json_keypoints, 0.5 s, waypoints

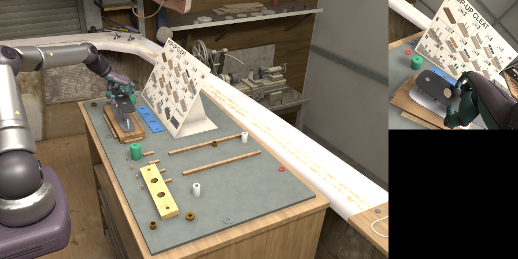R 450 533 125, -2 1 -100, 100 -3 -2, 31, tips 16 16 108, 15 80 109, 7 45 63, -10 43 56, -22 42 51. Base. Camera 150 -806 792, 36 77 -52, 91 -42 0
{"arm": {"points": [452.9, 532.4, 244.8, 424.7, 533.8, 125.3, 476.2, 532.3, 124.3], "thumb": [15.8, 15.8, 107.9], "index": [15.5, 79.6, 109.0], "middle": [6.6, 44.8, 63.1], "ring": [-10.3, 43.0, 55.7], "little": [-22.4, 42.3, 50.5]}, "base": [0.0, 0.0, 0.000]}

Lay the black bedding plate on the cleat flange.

{"arm": {"points": [444.8, 532.5, 207.1, 423.0, 533.9, 87.7, 459.3, 532.8, 86.6], "thumb": [15.5, 23.7, 105.9], "index": [16.5, 70.5, 106.8], "middle": [6.6, 44.9, 63.9], "ring": [-10.6, 42.4, 56.3], "little": [-22.0, 42.3, 50.4]}}
